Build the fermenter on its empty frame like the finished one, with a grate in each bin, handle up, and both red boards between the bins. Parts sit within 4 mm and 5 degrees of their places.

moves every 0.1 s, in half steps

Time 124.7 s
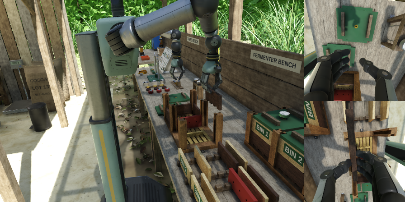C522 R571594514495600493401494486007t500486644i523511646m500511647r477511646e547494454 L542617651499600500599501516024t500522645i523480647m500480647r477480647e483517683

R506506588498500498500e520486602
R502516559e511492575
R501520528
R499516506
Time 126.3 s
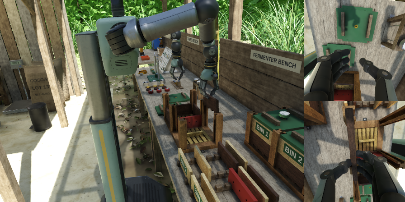C522 R572609527495600492401493485007t500486644i523511646m500511647r477511646e553500473 L542617651499600500599500516024t500522645i523480647m500480647r477480647e483517683

R499512496
hold
hold
R496498501
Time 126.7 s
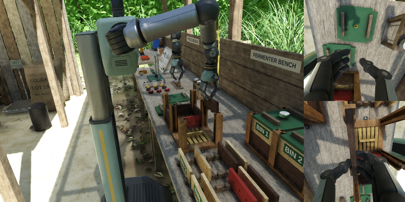C522 R572610527494600494401493485007t500486644i523511646m500511647r477511646e553501471 L542617651499600500599500516024t500522645i523480647m500480647r477480647e483517683

R496502501502500500500
R497518496506500501500
R499538494509500503500
R499566496
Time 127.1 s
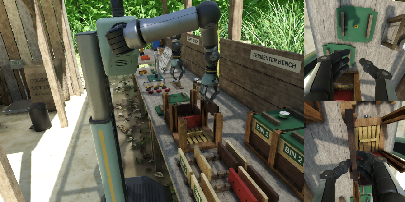C522 R572616526493600497401493485007t500486644i523511646m500511647r477511646e553504469 L542617651499600500599500516024t500522645i523480647m500480647r477480647e483517683

R498588498504498499500
R496600501e510564521
R496602501t500530483i500483492e507566527
R496584503
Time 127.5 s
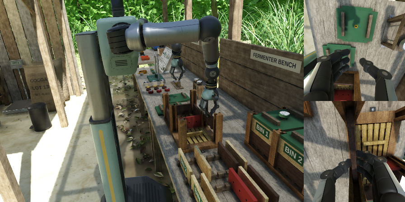C522 R572637526493600498401493484007t500486644i523511646m500511647r477511646e555517473 L542617652499600500599501516024t500522645i523480647m500480647r477480647e483517683

R498562502
R498542502
R496526503
R496512503
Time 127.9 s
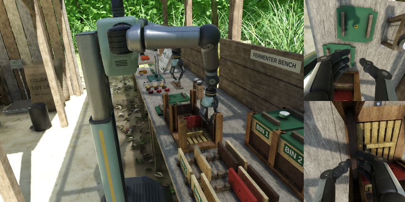C522 R572645526494600498401493484007t500486644i523511646m500511646r477511646e556525475 L542617651500600500599500516024t500522645i523480647m500480647r477480647e483517683

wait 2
Rt500516493i500491496m500491497r500491497
R498500502t500500501i500499500m500499500r500499500
Rt500499500i500501500m500501500r500501500
hold
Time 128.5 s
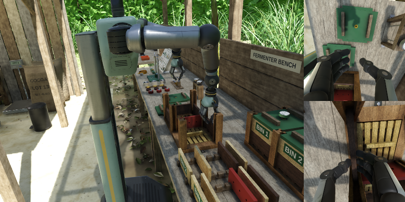C522 R572645526494600498401493484011t500484645i523512647m500512647r477512647e556525475 L542617651499600500599500516024t500522645i523480647m500480647r477480647e483517683

Rt500500499i500501499m500501499r500501499
R498496498t500500499
R498480498t500496500i500505500m500505500r500505500
R497460496t500495500i500506500m500506500r500506500
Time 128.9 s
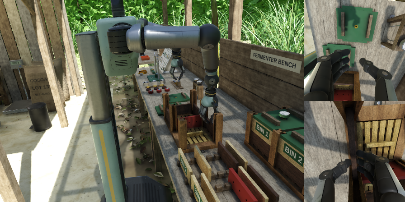C522 R572644526494600498401494484014t500482645i523514646m500514646r477514646e556524475 L542617652499600500599501516024t500522645i523480647m500480647r477480647e483517683

R497436496t500495500i500505500m500505500
R497416496t500498500i500502500
R498404498t500501500e494434489
R498400498t500501500
